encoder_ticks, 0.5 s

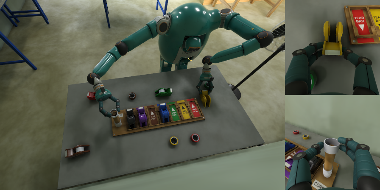R joints 31 73 0 45 140 -58 0, 575 -635 211, 90 39 -20, 42 -89 18, 37, tips 0 -31 146, 12 22 146, -12 25 147. L joints 109 35 -114 124 -146 72 37, 454 39 39, 68 -7 -73, -11 -99 0, 38, tips 0 28 145, 12 -28 146, -12 -28 146. Torso joints 474. Base. Camera 872 -544 879, -49 12 -87, 18 98 3
2400,2880,2052,2562,3639,1386,2048,37,0,-31,146,12,22,146,-12,25,147,3283,2450,746,3458,388,2864,2473,38,0,28,145,12,-28,146,-12,-28,146,474,0,0,2048

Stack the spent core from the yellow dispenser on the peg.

2426,2839,2004,2506,3572,1381,2026,34,0,-29,145,12,22,146,-12,22,146,3281,2451,746,3458,389,2863,2474,24,0,3,136,12,-8,140,-12,-9,140,473,0,0,2048
